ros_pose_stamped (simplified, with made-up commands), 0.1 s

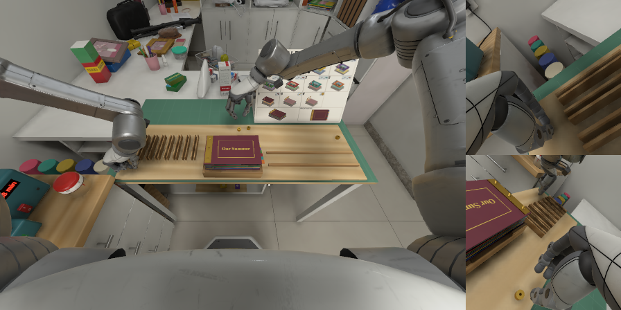R 635 -29 104, -1 0 -100, -20 98 0, 22, tips 15 31 134, 25 70 135, 7 70 136, -11 44 72. L 431 385 23, 0 0 -100, 0 -100 0, 0, tips 18 -44 132, 18 -59 133, 7 -47 76, -11 -44 67. Base. Head 0 55. Camera 127 0 537, 57 0 -82, 0 -100 0
right_pose: {position: {x: 0.6351, y: -0.0289, z: 0.1039}, orientation: {x: 0.100, y: -0.995, z: -0.001, w: 0.007}}
right_gripper: {position: 0.0223}
right_thumb: {thumb_x: 0.0154, thumb_y: 0.0315, thumb_z: 0.1345}
right_index: {index_x: 0.0255, index_y: 0.0699, index_z: 0.1354}
right_middle: {middle_x: 0.0066, middle_y: 0.0700, middle_z: 0.1355}
right_ring: {ring_x: -0.0109, ring_y: 0.0436, ring_z: 0.0715}
left_pose: {position: {x: 0.4309, y: 0.3851, z: 0.0226}, orientation: {x: 1.000, y: 0.000, z: 0.002, w: 0.001}}
left_gripper: {position: 0.0000}
left_thumb: {thumb_x: 0.0177, thumb_y: -0.0439, thumb_z: 0.1318}
left_index: {index_x: 0.0179, index_y: -0.0588, index_z: 0.1328}
left_middle: {middle_x: 0.0071, middle_y: -0.0469, middle_z: 0.0756}
left_ring: {ring_x: -0.0107, ring_y: -0.0439, ring_z: 0.0672}
base: {forward: 0.0000, left: 0.0000, turn_left: 0.000}
head: {pan: 0.000, tilt: 0.959}

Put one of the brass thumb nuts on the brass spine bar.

right_pose: {position: {x: 0.6374, y: -0.0285, z: 0.0679}, orientation: {x: 0.099, y: -0.995, z: 0.000, w: 0.003}}
right_gripper: {position: 0.0219}
right_thumb: {thumb_x: 0.0151, thumb_y: 0.0314, thumb_z: 0.1345}
right_index: {index_x: 0.0255, index_y: 0.0700, index_z: 0.1354}
right_middle: {middle_x: 0.0066, middle_y: 0.0701, middle_z: 0.1356}
right_ring: {ring_x: -0.0111, ring_y: 0.0437, ring_z: 0.0713}
left_pose: {position: {x: 0.4305, y: 0.3856, z: 0.0177}, orientation: {x: 1.000, y: 0.000, z: 0.000, w: 0.000}}
left_thumb: {thumb_x: 0.0167, thumb_y: -0.0409, thumb_z: 0.1328}
left_index: {index_x: 0.0171, index_y: -0.0609, index_z: 0.1338}
left_middle: {middle_x: 0.0071, middle_y: -0.0469, middle_z: 0.0727}
left_ring: {ring_x: -0.0107, ring_y: -0.0449, ring_z: 0.0642}
head: {pan: -0.001, tilt: 0.958}
